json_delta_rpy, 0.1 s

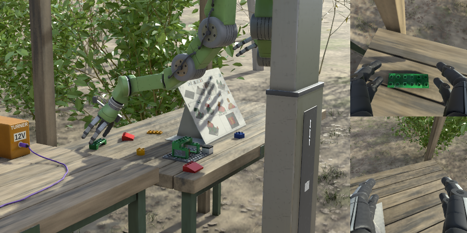R 355 -618 338, 77 -26 -58, -31 -95 1, 126, tips 18 -74 147, 18 74 147, -18 74 147, -18 -74 147. L 637 194 48, 55 15 -82, 25 -97 -1, 109, tips 18 63 146, 18 -62 147, -18 -62 147, -18 62 147. Base. Camera -773 1837 585, 52 -83 -21, -85 -53 0

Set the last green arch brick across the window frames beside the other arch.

{"left": {"position": {"x": -0.2, "y": 0.4, "z": -5.3}, "grip": 0.78, "thumb": {"thumb_x": 0.0, "thumb_y": -1.0, "thumb_z": 0.0}, "index": {"index_x": 0.0, "index_y": 1.2, "index_z": 0.0}, "middle": {"middle_x": 0.0, "middle_y": 1.2, "middle_z": 0.0}, "ring": {"ring_x": 0.0, "ring_y": -4.2, "ring_z": 0.0}}}
